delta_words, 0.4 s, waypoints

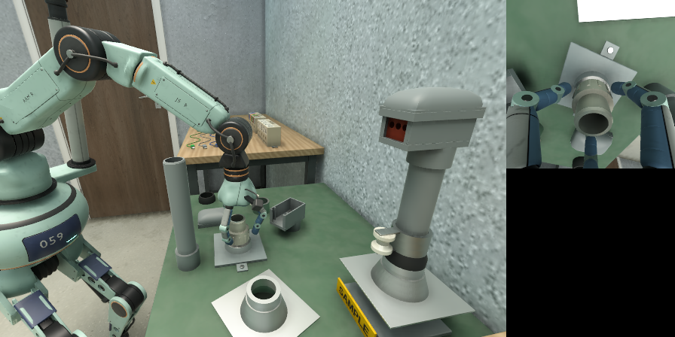R -45 364 519, -1 100 0, -100 -1 -5, 68, tips 0 -41 146, 37 22 146, -36 22 146. Base. Camera 418, -1 35 94, 100 2 0

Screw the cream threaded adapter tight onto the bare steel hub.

R down 1 away 1 ccw 27 close 1t500500500i499499500m501499500
